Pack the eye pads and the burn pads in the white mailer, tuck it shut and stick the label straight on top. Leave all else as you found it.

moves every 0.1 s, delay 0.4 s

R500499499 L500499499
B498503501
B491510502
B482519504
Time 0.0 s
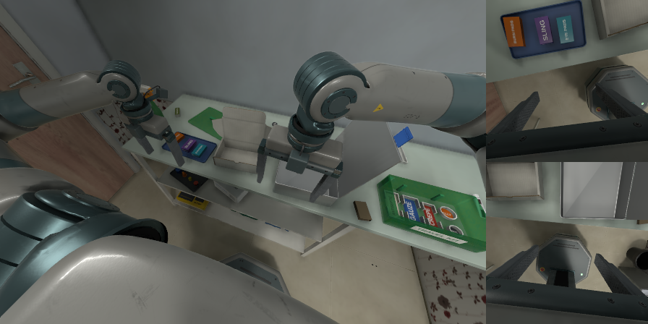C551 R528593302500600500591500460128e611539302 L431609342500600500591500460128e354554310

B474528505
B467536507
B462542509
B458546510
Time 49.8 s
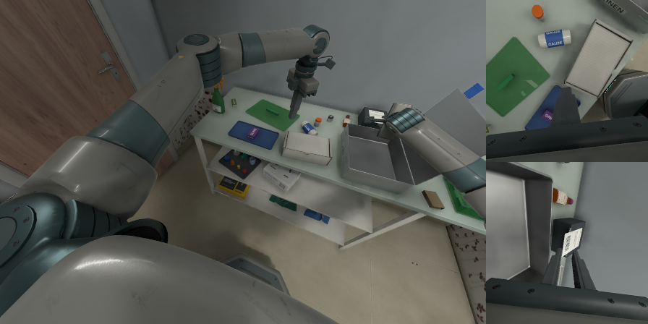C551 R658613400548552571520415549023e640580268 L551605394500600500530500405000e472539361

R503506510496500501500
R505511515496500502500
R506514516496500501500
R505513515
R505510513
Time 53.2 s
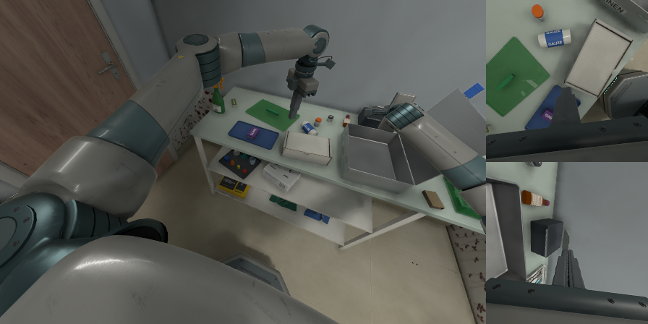C551 R649599402550537579514407535000e640581268 L551605394500600500530500405000e472539361

R429503471500498500500
R429503471500498500500
R429504471501497500500
R429503472e479516516
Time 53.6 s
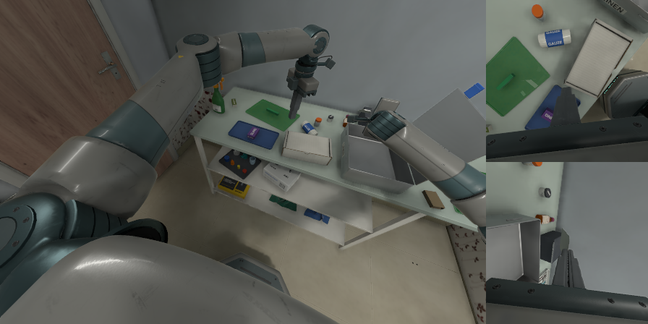C551 R631599395548536580513407534000e639586267 L551604394500600500530500405000e472539361

R429503472501498499500e477515518
R429502472500498499500
R429503471500498499500
R430503471500498500500
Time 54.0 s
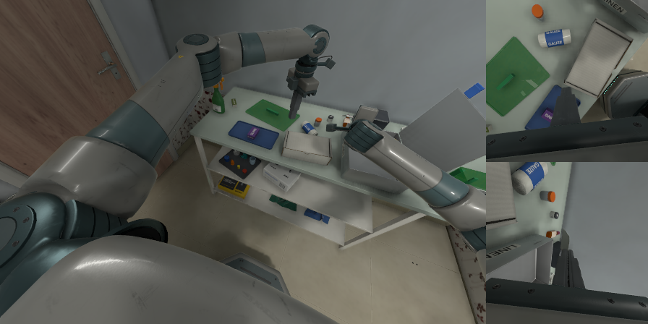C551 R609600386546535582512406533000e634591269 L551604394500600500530500405000e472539361

R433503472501498500500
R444502477501498500500
R457500482
R474500489500499500500
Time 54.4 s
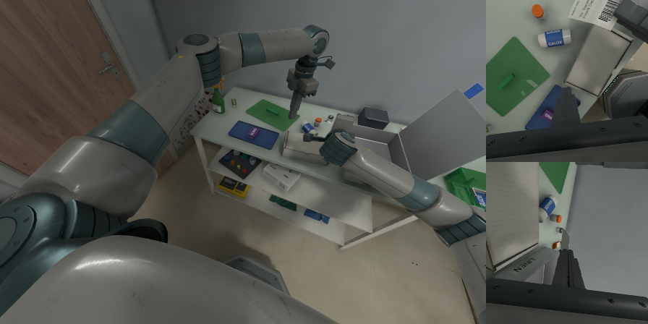C551 R588601377544534583510406533000e625596276 L551605394500600500530500405000e472539361

R486500494
hold
hold
hold
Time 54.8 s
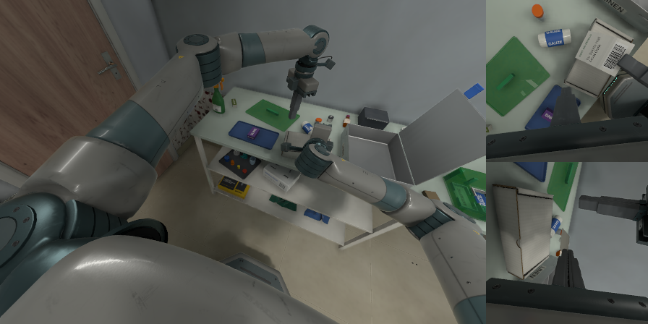C551 R570602370543533584510406532000e617601281 L552605394500600500530500405000e472539361

hold
R500503498 L506502497
R500508498 L514505494
R499516497e502507494 L527510489500499500500
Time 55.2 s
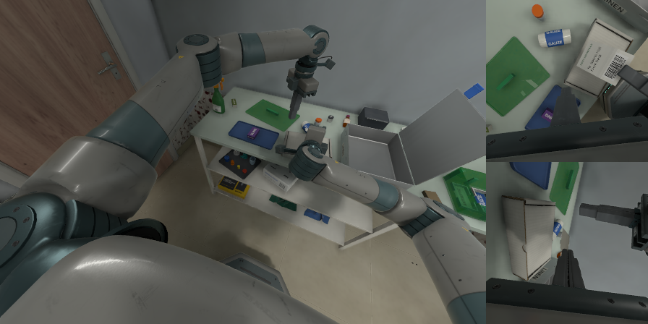C551 R569602369542534584510406533000e616601282 L552605394500600500530500405000e472539361

R499522496e502509492 L537514485
R499524495 L544517481500498500500
R499523494500499500500 L545519481
R499520493 L539522483
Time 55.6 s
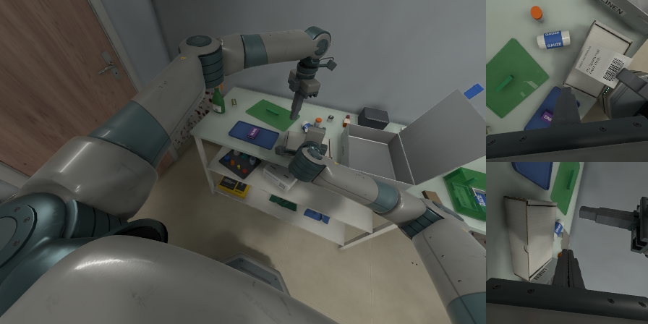C551 R569604369542534584510406533000e616602281 L555606393500600500531500405000e476540360

R498518493 L529524487
R497517493 L517525492
R497517494 L508525496
R497514495 L502522499
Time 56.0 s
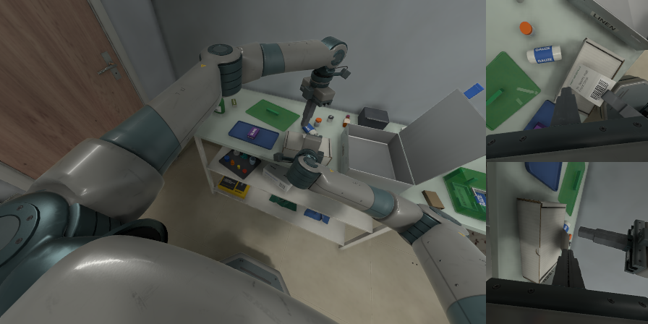C551 R568612368542534584510406533000e616605278 L568612388500600500532500405000e489544356

R498510496 L500517499
R499506497 L499512499e504505499
R499503498500500500510 L499508499e502504498
R499501499500500500508
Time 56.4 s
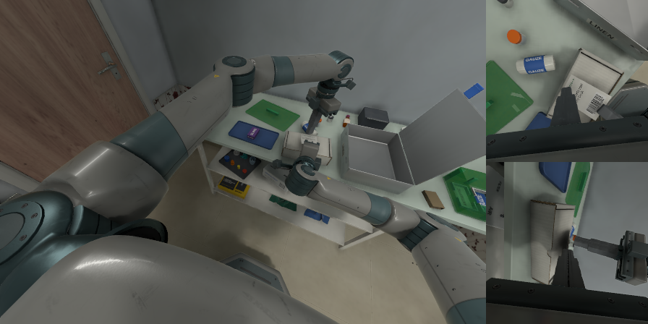C551 R568617366542534584510406533000e616608276 L573620386500600500532500405000e494549354

hold
hold
hold
hold
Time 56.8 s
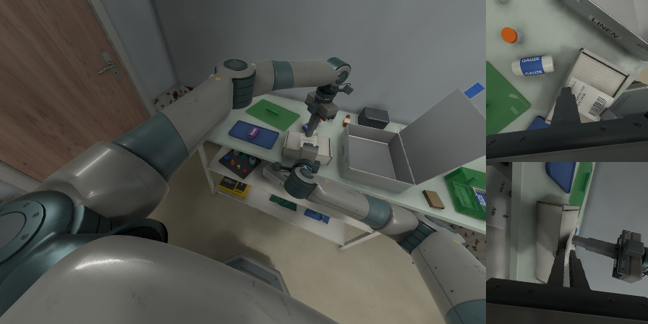C551 R568619365542534584510406533007e616609275 L573623386500600500532500405000e494549354

R499498496
R497497491 L499502499
R495498482
R492500475
R491508475e498509493
